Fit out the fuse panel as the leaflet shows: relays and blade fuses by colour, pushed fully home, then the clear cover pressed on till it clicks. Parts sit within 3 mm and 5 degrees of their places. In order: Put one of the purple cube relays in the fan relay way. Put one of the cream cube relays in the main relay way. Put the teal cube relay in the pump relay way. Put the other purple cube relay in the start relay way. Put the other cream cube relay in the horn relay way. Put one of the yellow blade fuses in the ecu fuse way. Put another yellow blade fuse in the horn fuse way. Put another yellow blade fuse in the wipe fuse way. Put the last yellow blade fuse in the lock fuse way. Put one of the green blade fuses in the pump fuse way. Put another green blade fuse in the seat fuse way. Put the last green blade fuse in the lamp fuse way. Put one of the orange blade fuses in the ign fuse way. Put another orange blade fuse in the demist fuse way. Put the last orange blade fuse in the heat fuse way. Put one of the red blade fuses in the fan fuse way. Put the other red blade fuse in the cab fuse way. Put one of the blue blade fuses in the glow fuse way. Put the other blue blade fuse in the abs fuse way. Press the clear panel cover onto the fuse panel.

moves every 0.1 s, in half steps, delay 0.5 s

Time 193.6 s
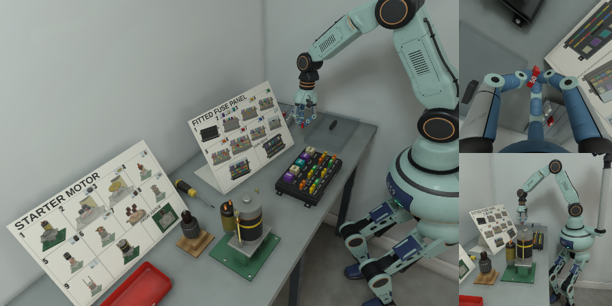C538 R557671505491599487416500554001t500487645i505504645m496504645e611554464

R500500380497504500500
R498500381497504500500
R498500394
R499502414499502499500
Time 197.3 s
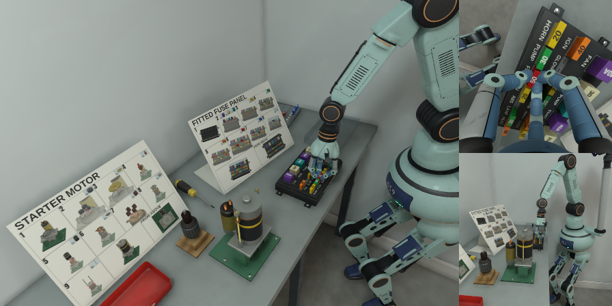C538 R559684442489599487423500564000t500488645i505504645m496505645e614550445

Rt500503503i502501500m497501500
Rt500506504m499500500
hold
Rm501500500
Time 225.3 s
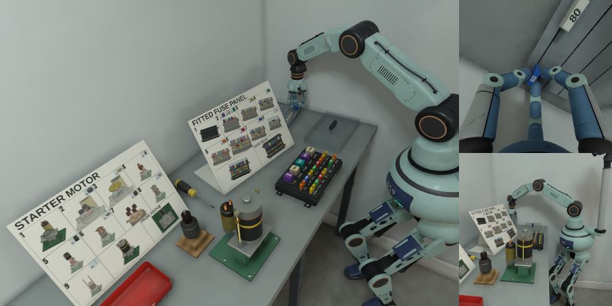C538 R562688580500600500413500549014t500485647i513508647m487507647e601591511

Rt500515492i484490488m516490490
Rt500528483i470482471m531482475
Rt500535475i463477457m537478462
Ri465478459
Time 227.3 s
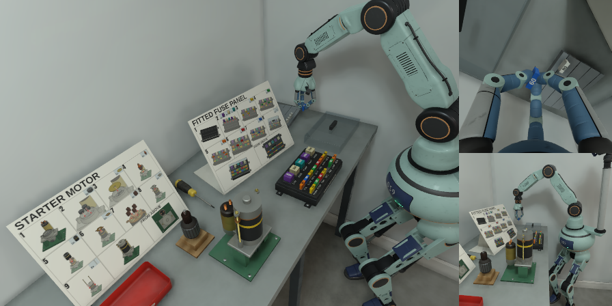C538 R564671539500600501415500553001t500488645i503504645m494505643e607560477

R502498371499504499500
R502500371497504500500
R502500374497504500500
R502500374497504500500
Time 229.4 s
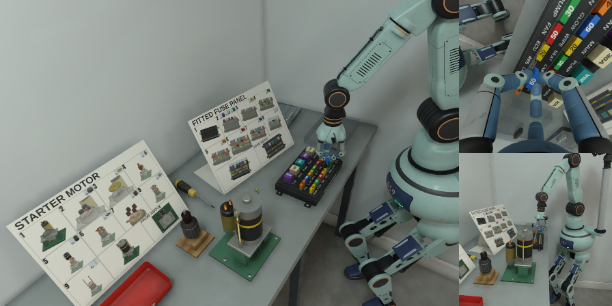C538 R568675454498600498420500560001t500488645i503504645m494505643e624546445

R500508500
hold
hold
R500512500
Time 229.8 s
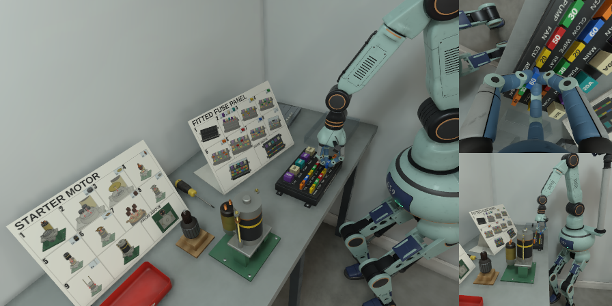C538 R568680454492599491418499558001t500488645i503504645m494505643e621548446

R500522500
R500528500
R501530499
R500530500
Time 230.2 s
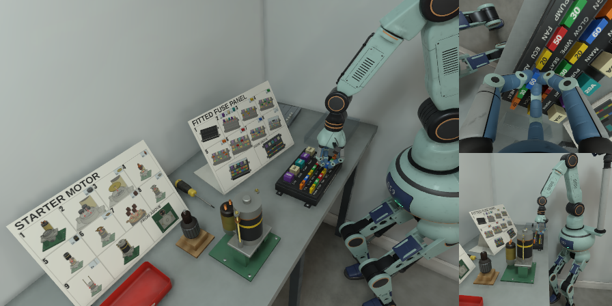C538 R568682454492599491418499558001t500488644i503505645m494505643e620548447

R500528500
Rt500530479
hold
R500512500
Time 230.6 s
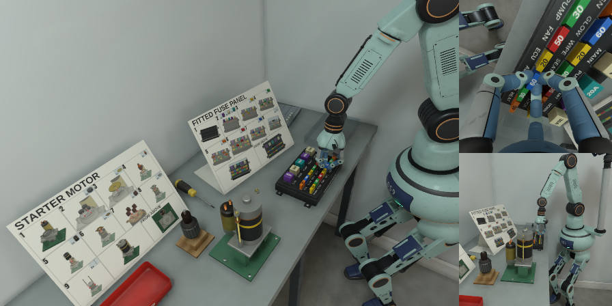C538 R568685454492599491418499558001t500489644i503505644m494505643e617549447

R500498500
R500498500
hold
hold
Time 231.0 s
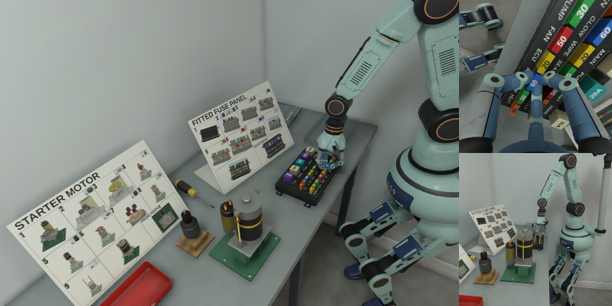C538 R568685454492599491419498558001t500489643i503506644m494506643e617549447

Rt500500497i494493493m502497498
Rt500486497i513504502m489504503
Rt500488495i513504502
R500498500t500488495i513505503
Rt500495501i513505502
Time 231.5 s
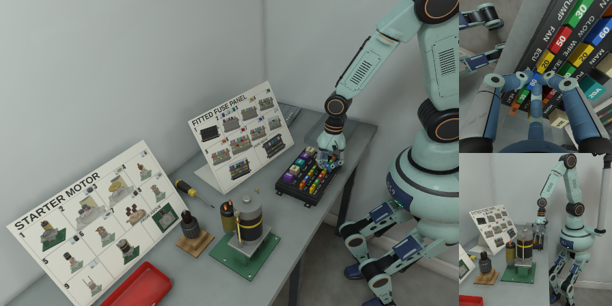C538 R568685454492599491419499558001t500489644i503505645m494506643e617549447

Rt500498505i505502501
Rt500500507i501500500
Ri497499500
Ri497499499
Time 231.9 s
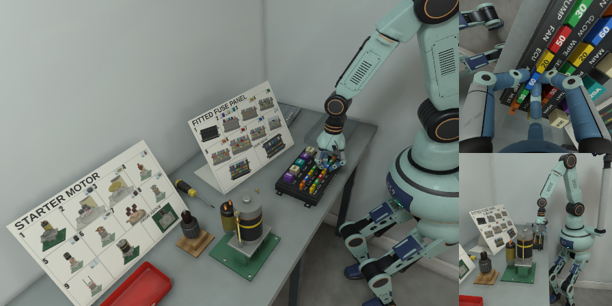C538 R568685454492599491419499558020t500478640i512508646m486508646e617549447

Rt500500501
hold
hold
R500484500
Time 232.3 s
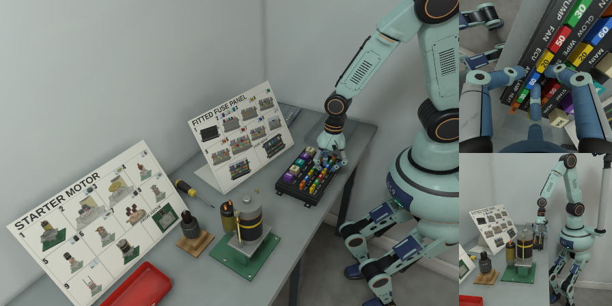C538 R568684454492599491419499558028t500474645i519511647m483509646e617549447

R500466503
R507456519
R515456543501500499500
R527472575503502497500
R536492601504502496500
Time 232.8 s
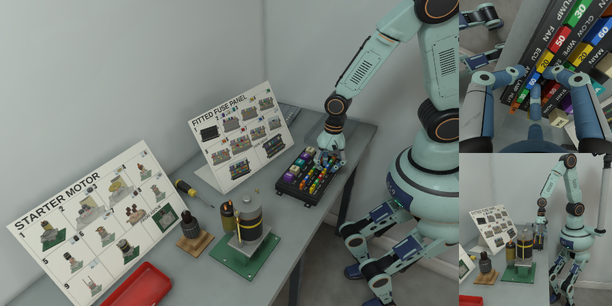C538 R568684454492599491418499558027t500474646i517510646m483509646e619548447

R541500617504500496500
R543500621507500495500
R544502622507502495500
R543502621505502494500
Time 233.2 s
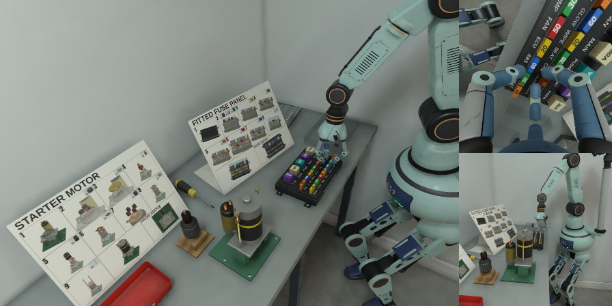C538 R570675461493599492419499558027t500474646i517510646m483509646e627546447

R543502621505502494500
R541502619507502495500
R541502611507502495500
R536504598505500494500
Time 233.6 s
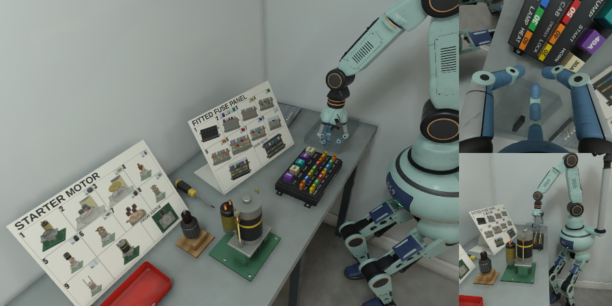C538 R579674486495600495419499559027t500474646i517510646m483509646e624547452

R522510565
R511516533
R505512512
R503504503503500500500
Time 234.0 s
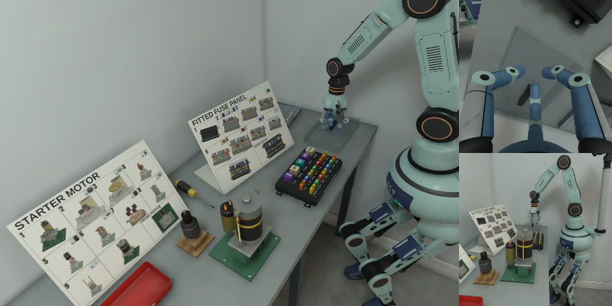C538 R587674512498600498420500560027t500474646i517510646m483509646e620550464

R500500500
hold
hold
hold
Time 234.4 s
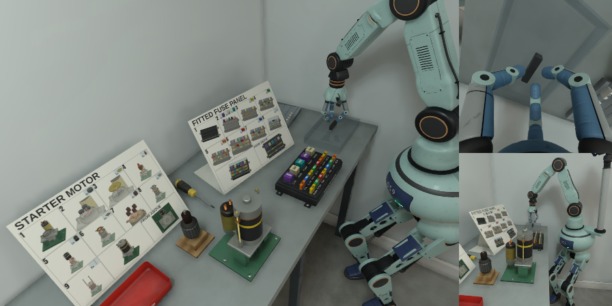C538 R592676525500600499420501560027t500474646i517510646m483509646e618552470

R500514500
R500528503
R500534503
R500530500
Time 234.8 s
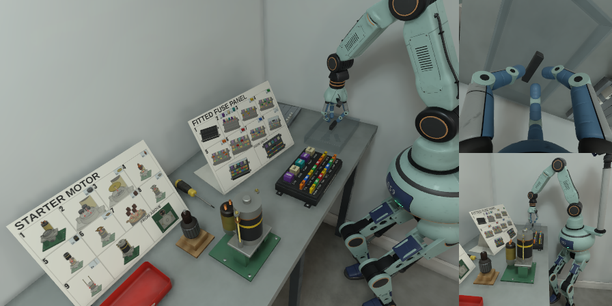C538 R592677525500600500420500560027t500474646i517510646m483509646e618552470

R500518500
hold
hold
hold
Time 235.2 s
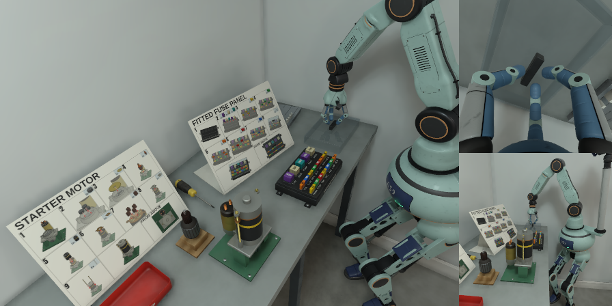C538 R592681525500600500420500560027t500474646i517510646m483509646e616554473

Rt500504500i496498500m504498500
hold
Rt500504500i496498500
Rt500504500i496497500m504498500
Rt500499500i496497500m504498500
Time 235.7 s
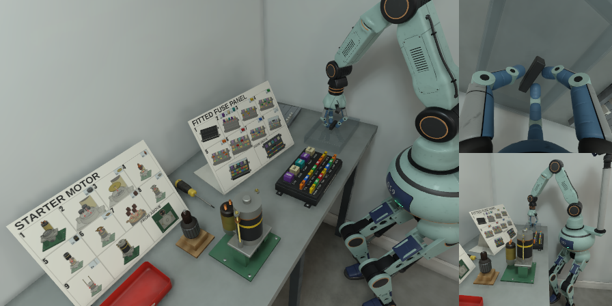C538 R592684525500600500420500560027t500474646i517510646m483509646e615555475

Rt500499500i496497500m504498500
Ri496497500m504498500
Ri495497500m504497500
Ri500500499m504497500
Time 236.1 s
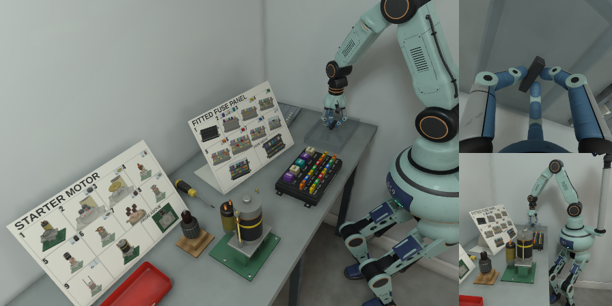C538 R592684525500600500420500560018t500478647i513508646m487507646e615555475

R501498499i501500499m505497500
R501484499t500506498i491494495m508495495
R499464499t500521490i474485481m524486480
R494434492t500533480i463478464m534479462
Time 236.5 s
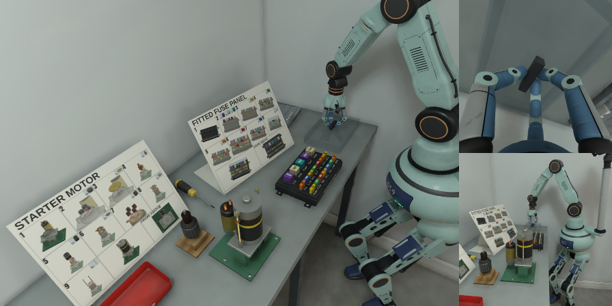C538 R592684525500600500420500560013t500477647i509505647m491506647e615555475

R489412479t500531479i462480459m536480459
R472424451t500524483m537483460
R454448425t500494505i499504503m502504503
R442474409
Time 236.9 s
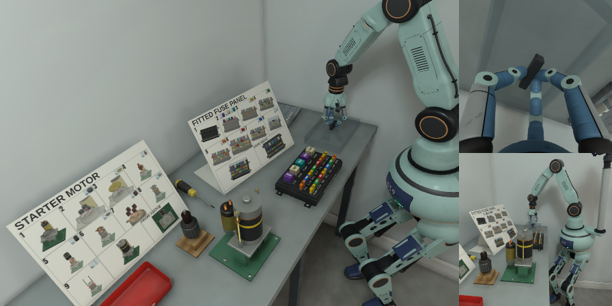C538 R592680525500600500420500560004t500481645i506502645m495502645e617553472

R439494397t500495504
R437500393t500501502
R435502392t500503501
R435502392t500504500
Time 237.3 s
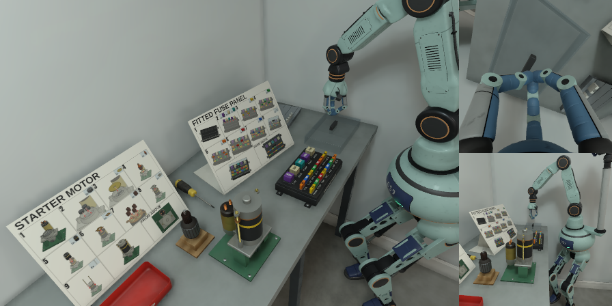C538 R586664515500600501420499560000t500488642i505499644m494498644e624547458

R434502393t500505500
R436502395t500505500
R437502396t500505500
R440502404t500506500
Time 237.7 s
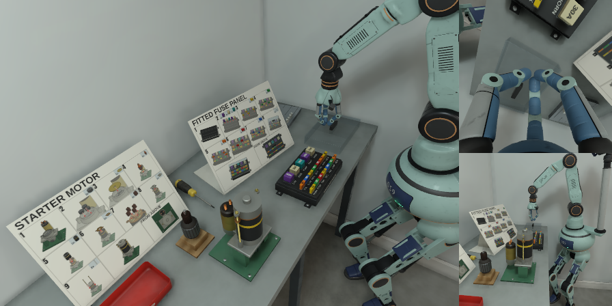C538 R573663492500600501420500560003t500486647i506502647m493502648e626546450

R451504419t500505497i492496495m509496495
R470510449t500504497i493496496m508496495
R484514475t500504497i493496496
R494510492m507496496
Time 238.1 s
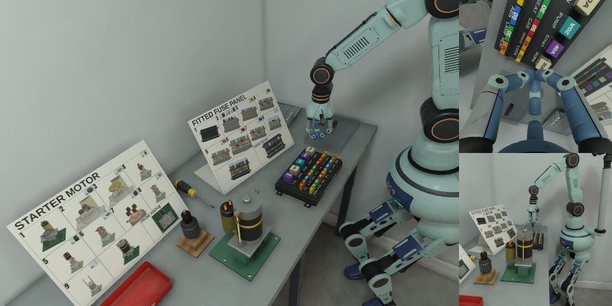C538 R559663468500600501420500560000t500490647i506503648m493503648e624547447

hold
R500500500500500500500
hold
Rm506497496
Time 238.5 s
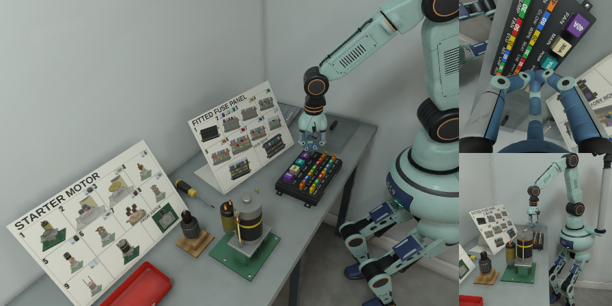C538 R552665456500600500420500560000t500491647i506503647m494503648e619548446

R503502503i494497497
R509502514t500499499i500500498m500500498
R517504529t500490500i510506499m490506499
R533508553t500484500i517510499m484510499
R547510576t500485500m484509500
R557512593t500491500
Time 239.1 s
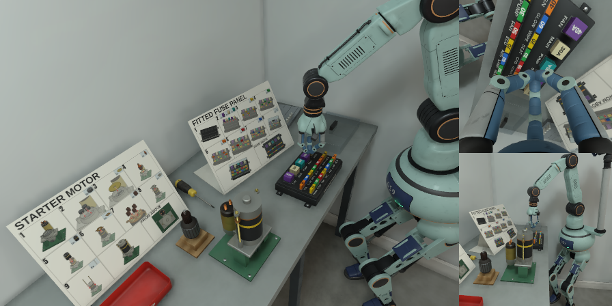C538 R552665456500600500420500560000t500491647i506503647m494503648e619548446

R560514598m495503500
R561514600m499501500
R561514600
R563514601
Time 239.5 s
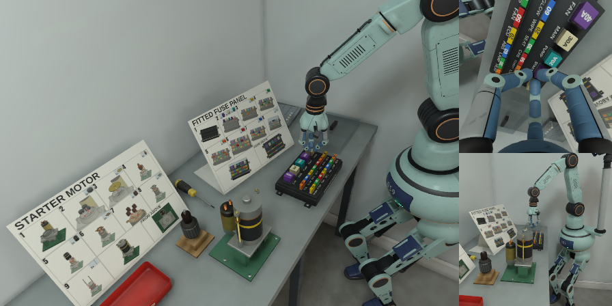C538 R557666465500600500420500560022t500480646i516509646m484509646e621547447

R563514601
R563516601
R560514598501502499500
R555514592
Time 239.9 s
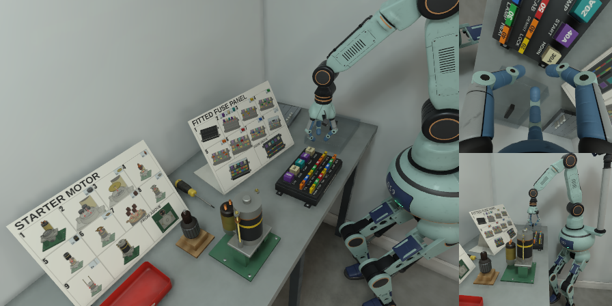C538 R570669487499600499420500560036t500474646i523513646m477513646e622547452

R547514579
R531516552
R517516526
R505510510
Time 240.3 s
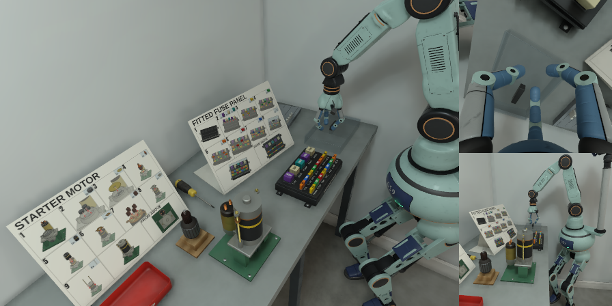C538 R583672509499600499420500560036t500474646i523513646m477513646e620549461

R500504503
hold
hold
R500514500
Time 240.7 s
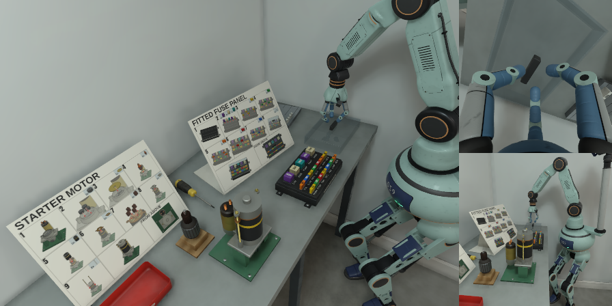C538 R592676523500600499420500561036t500474646i523513646m477513646e619551469

R500528503
R500534503
R500530500
R500518500
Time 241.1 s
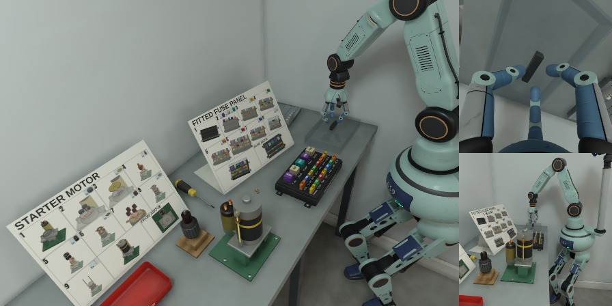C538 R592677524500600500420500560036t500474646i523513646m477513646e618552470

hold
hold
hold
Rt500505500i496498500m504498500
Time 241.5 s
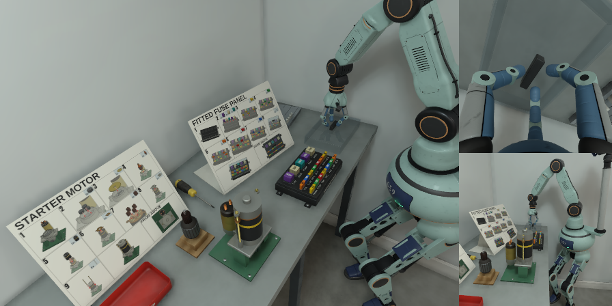C538 R592683525500600500420500560036t500474646i523513646m477513646e616554474

hold
Rm504498500
Rt500505500i496498500m504498500
Rt500499500i496498500m504498500
Rt500499500m504498500
Ri496498500m504498500
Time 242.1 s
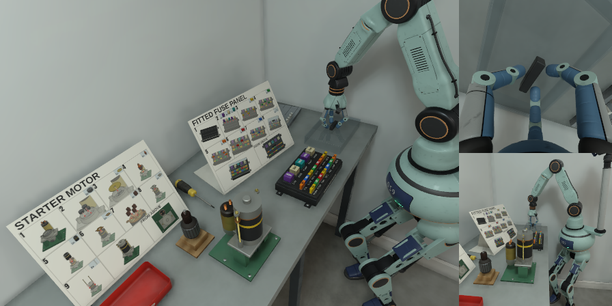C538 R592684525500600500420500560033t500476646i522512646m478512646e615554474

Ri496498500m504498500
Ri496498500m504498500
Ri496498500m504498500
Ri496498500m504497500
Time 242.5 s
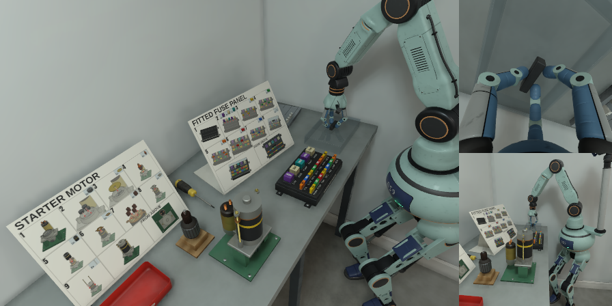C538 R592684525500600500420500560024t500479647i517510646m483510646e615554474

Ri496497500m505497500
Ri498498500m505497500
Ri501500500m506496499
Rm506496499
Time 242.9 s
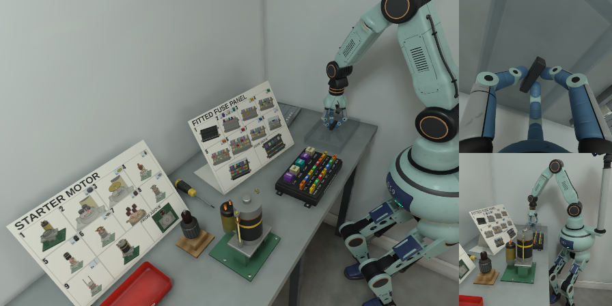C538 R592684525500600500420500560019t500478647i513508646m487508647e615554474

Rt500508497i491495495m510494494
Rt500522489i474485481m525485479
Rt500533480i463479465m535479462
Rt500535476i463478460m536477457
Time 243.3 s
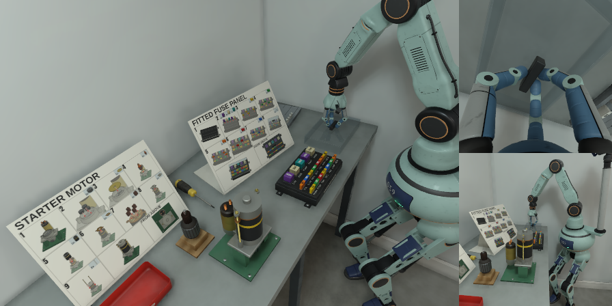C538 R592684525500600500420500560014t500477647i510506647m491506648e615554474

Rt500534477i464479461m536478458
R500490500
R500476500
R500466500
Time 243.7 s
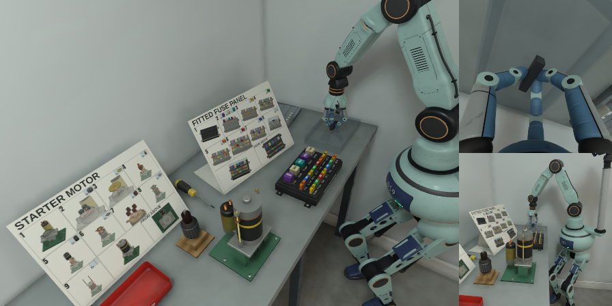C538 R592684525500600500420500560007t500480646i506504645m496504646e615554474

R500462500
R500472500
R500486500
hold
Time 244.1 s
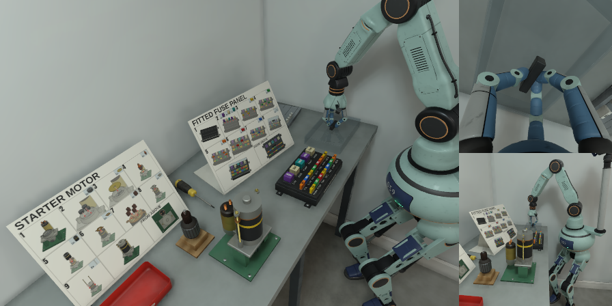C538 R592683525500600500420500560005t500481645i506504644m496504645e616554473

hold
R499480499
R495460493
R484444473
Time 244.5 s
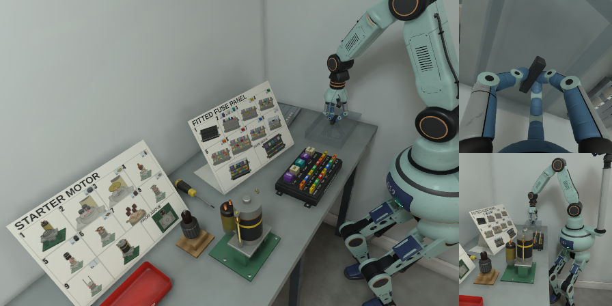C538 R592676525500600500420500560005t500481645i506504644m496504645e619552470

R469438448
R450456418
R437482396
R431496388
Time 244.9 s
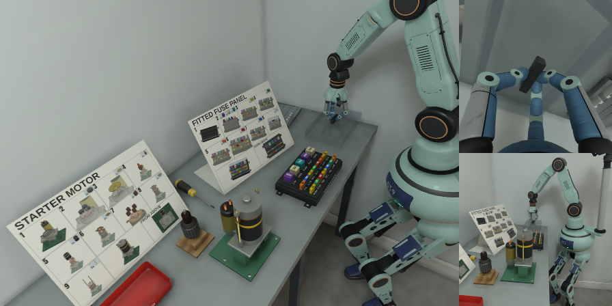C538 R592673524500600500420500561005t500481645i506504644m496504645e620550467

R431500388
R432500387
R431500388499498501500
R429500387t500533478
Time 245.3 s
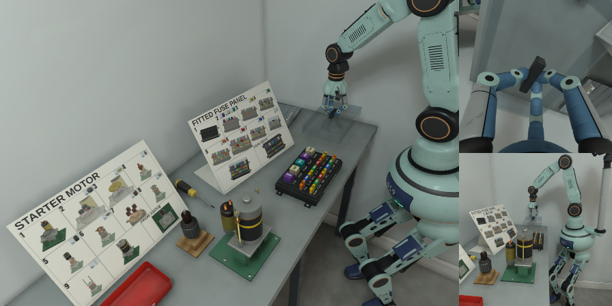C538 R584663510500600501420500560005t500481645i506504644m496504645e625547454

R431500388
R437500396
R445500411
R463506443
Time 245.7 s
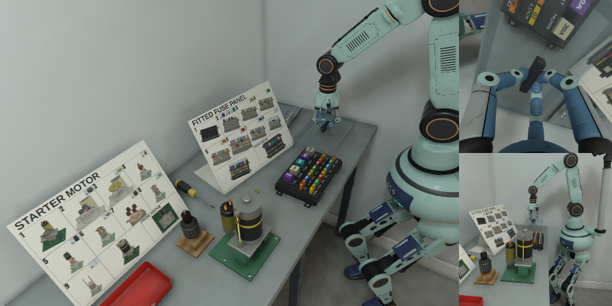C538 R569663485500600501420500560005t500481645i506504644m496504645e626546448

R481512470
R494508489
hold
R500500500
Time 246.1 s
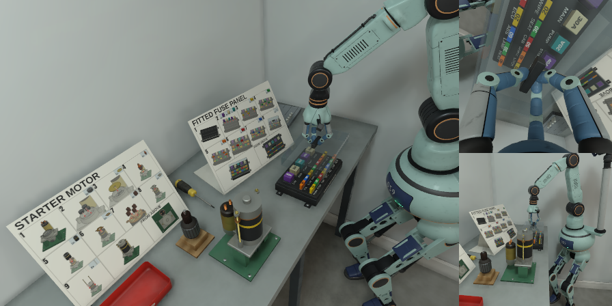C538 R556663462500600501420500560005t500481645i506504644m496504645e622547446

hold
R500502500
R501508501
R503516503499502501500
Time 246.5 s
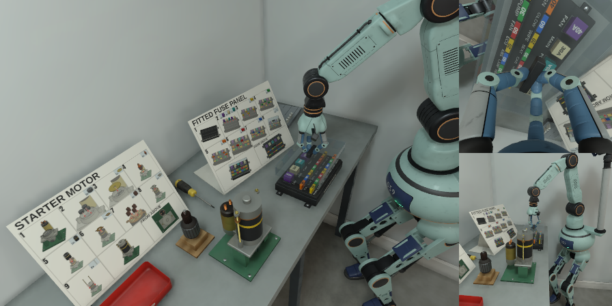C538 R552665456500600500420500560005t500481645i506504644m496504645e619548446

R501526501500502503500
R501532501
R500530500
R500524500
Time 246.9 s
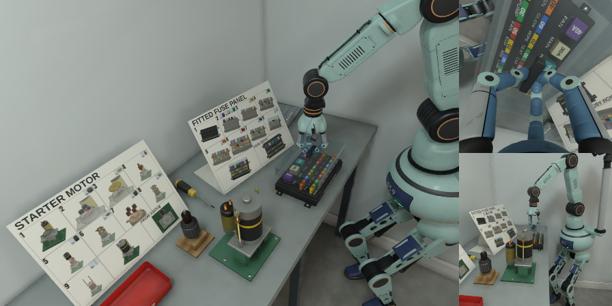C538 R552666456500600500420500560005t500481645i506504644m496504645e619548446

R500516500
R500512500
hold
hold
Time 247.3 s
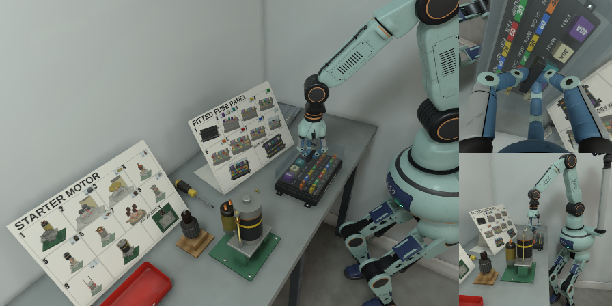C538 R552672456499600500420499561005t500481645i506504644m496504645e615550446

hold
R501506501
R500514500
R500516500
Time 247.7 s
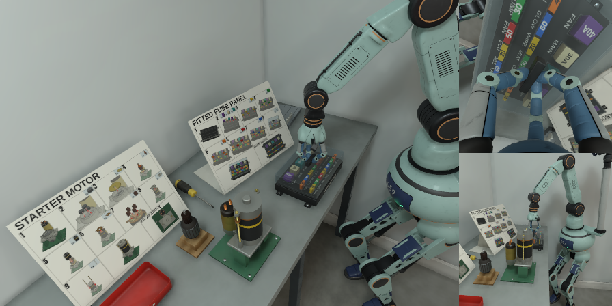C538 R552676456499600500420499561005t500481645i506504644m496504645e613551447

R500522500
R500526500i465479462
R500528500
R500528500m535477459
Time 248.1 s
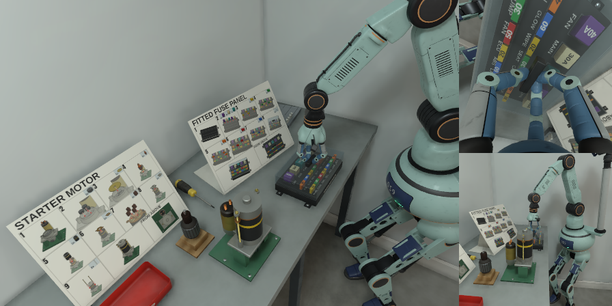C538 R552676456499600500420499561005t500481645i506504644m496504645e612551447

hold
R500518500
R500508500
R500502500
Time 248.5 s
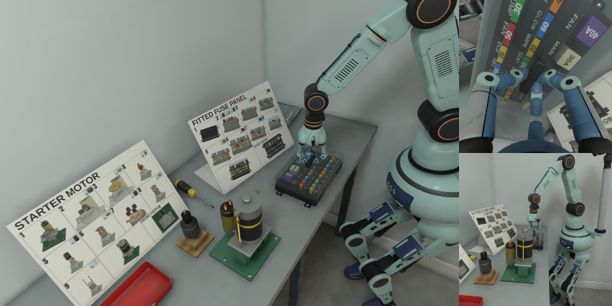C538 R552677456498600500420499561005t500481644i505505644m496504645e612551447

R500496500
R500494500
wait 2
R500498500t500499497i494495494m508493491
Rt500481499i512506501m489504500
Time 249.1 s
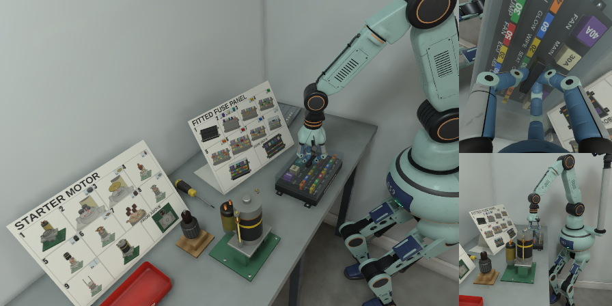C538 R552677456499600500420499561005t500481645i505505644m496505645e612551447

Rt500483498
Rt500481498i514508502m487506501
Rt500493501i514508503m486507502
Rt500500503m485508502
Rm490506501
Rt500502502m495503501
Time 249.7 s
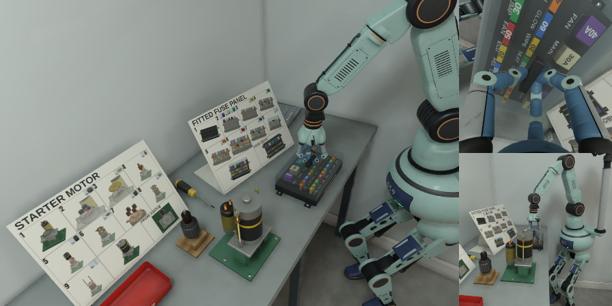C538 R552677456499600500420499561016t500472644i509506643m493505644e612551447

hold
Ri501500500
hold
hold
